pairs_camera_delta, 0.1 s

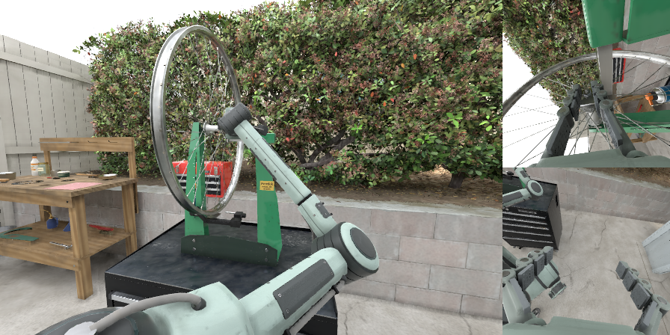R 320 35 -227, 29 52 80, 93 5 -36, 116. L -57 -137 707, -8 -12 99, 0 99 12, 21. Camera 1193, 0 -99 -11

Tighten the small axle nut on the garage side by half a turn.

R: position x=+0 y=+0 z=+0 | L: position x=+0 y=+0 z=+1 grip=-11
